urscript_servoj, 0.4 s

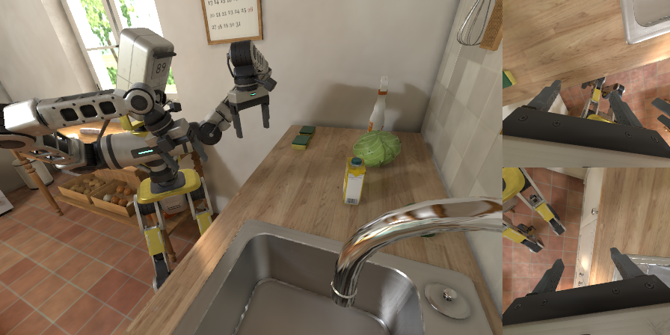R joints 130 6 -92 92 -44 72 -73, 303 119 165, -7 34 -94, 40 87 28, 87. L joints 8 127 26 109 -45 105 -135, 287 329 215, 3 4 -100, 24 -97 -3, 90. Torso joints 305. Camera 913 117 462, -83 25 -50, 34 93 -9
servoj([2.2688, 0.1121, -1.6033, 1.6005, -0.7724, 1.2629, -1.2671]) # right
rq_move(53) # right
servoj([0.1458, 2.2189, 0.4497, 1.9016, -0.7780, 1.8240, -2.3573]) # left
rq_move(46) # left
set_torso([0.305])

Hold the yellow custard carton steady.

servoj([2.1342, 0.0890, -1.7189, 1.6128, -0.8131, 0.7431, -0.8601]) # right
servoj([-0.0278, 2.2360, 0.3512, 1.6055, -0.9866, 1.7499, -2.3778]) # left
